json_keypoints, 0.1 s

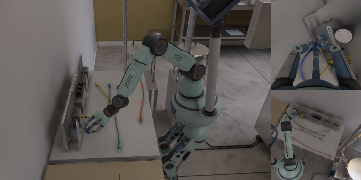R 605 277 915, 72 8 -69, 44 -82 36, 11, tips 0 -12 149, 10 6 147, -14 9 149. Base. Camera 437 1266 1856, -7 -82 -57, -100 7 2
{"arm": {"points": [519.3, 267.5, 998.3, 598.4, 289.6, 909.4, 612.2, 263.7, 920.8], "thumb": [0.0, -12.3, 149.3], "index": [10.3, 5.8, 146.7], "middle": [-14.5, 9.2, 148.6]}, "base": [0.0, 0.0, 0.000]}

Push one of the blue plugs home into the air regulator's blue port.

{"arm": {"points": [522.8, 268.7, 1000.4, 602.5, 283.2, 911.4, 610.9, 266.4, 918.4], "thumb": [0.0, -8.2, 147.7], "index": [9.7, 5.5, 146.6], "middle": [-11.9, 4.6, 147.0]}, "base": [-0.1, 0.0, 0.000]}
